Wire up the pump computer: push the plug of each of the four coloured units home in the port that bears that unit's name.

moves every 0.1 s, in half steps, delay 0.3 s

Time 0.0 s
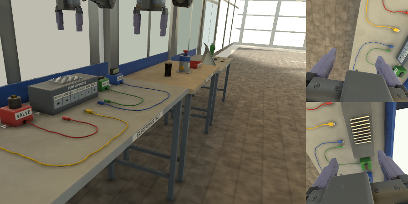C519 R409518530500600500409500541094e434479616 L498516483500600500409500541094e535474564

hold
B503501505
B511505517
B522510532
B532515547
B539519558
B543521566
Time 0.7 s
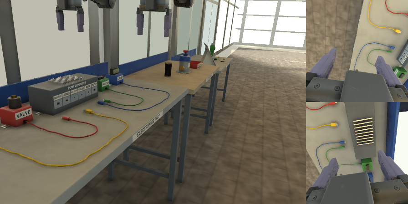C519 R413519524500600500407500537094e435479612 L503517480500600500407500537094e537475562

B545522569
B544522567
B541520561
B534517552
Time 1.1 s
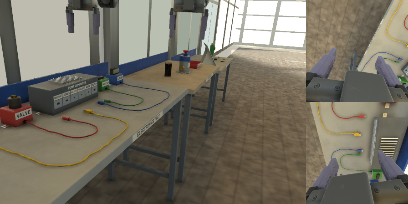C519 R442518484500600500402500517094e446479574 L540516460500600500402500517094e557475548

B525512539
B515507523
hold
hold
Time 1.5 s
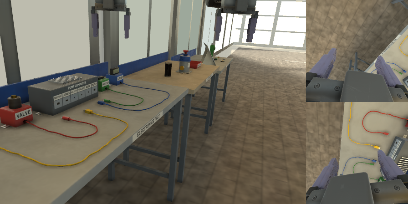C519 R471518459500600500400500501094e459479548 L571516450500600500400500501094e573474540

hold
hold
hold
hold
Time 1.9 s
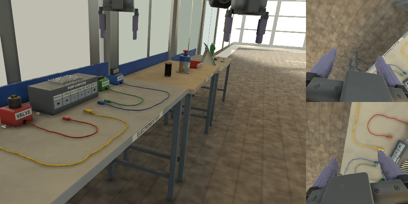C519 R472519458500600500400500500094e460479546 L572516450500600500400500500094e574474539

hold
E491500
E472499
E444498
E413497
E385497
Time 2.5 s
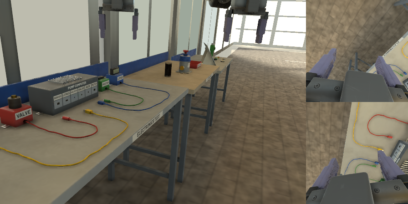C519 R473518457500600500400500500094e460479546 L573516450500600500400500500094e574474539

E362496
E347496
E338495
E338495
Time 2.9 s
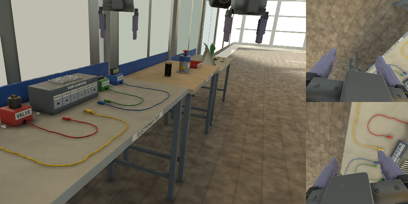C519 R473518457500600500400500500094e460479546 L573516450500600500400500500094e574474539

E346496
E362496
E384497
E412497
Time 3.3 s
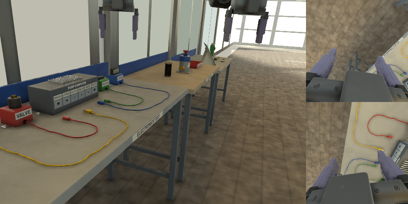C519 R473518457500600500400500500094e460479546 L573516450500600500400500500094e574474539

E445498
hold
hold
hold
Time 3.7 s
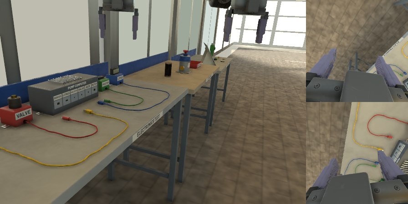C519 R473518457500600500400500500094e460479546 L573516450500600500400500500094e574474539

hold
hold
hold
hold
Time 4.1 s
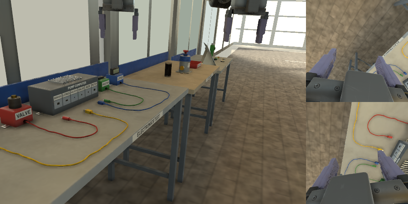C519 R473518457500600500400500500094e460479546 L573516450500600500400500500094e574474539

R500506500 L500506500
R500518500e500518500 L500518500e500518500
R500534500e500536500 L500534500e500536500
R499546502e500544500 L499546502e500544500
R500550500e499542502 L500550500e502542501
R500548500e499540502 L500548500e502542501
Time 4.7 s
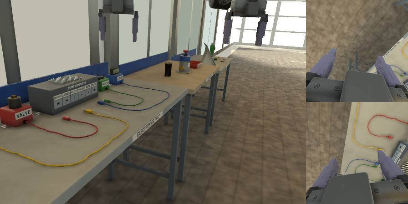C519 R473523457500600500400500500094e460483546 L573520450500600500400500500094e574478539

R500542500e500540500 L500542500e500540500
R500538500e500540500 L500540500e500540500
R500538500e500540500 L500538500e500540500
R500538500e500540500 L500538500e500540500
